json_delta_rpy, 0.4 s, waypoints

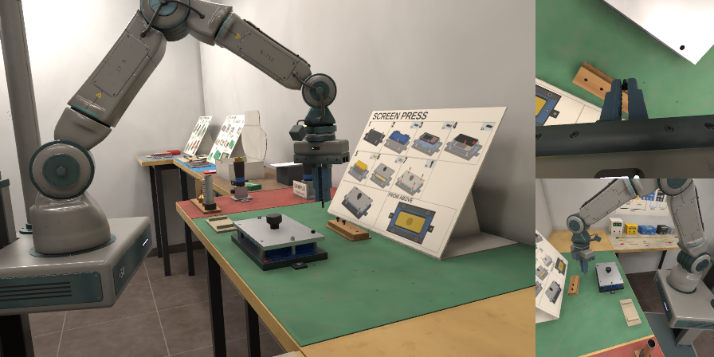R 588 32 93, 0 0 -100, -81 58 0, 7. Base. Camera 431 -882 283, 4 99 -16, 100 -5 -6

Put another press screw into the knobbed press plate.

{"arm": {"position": {"x": -56.7, "y": -3.4, "z": 0.5}, "rotation": {"roll": -0.3, "pitch": 0.2, "yaw": 34.2}, "grip": 0.00}}
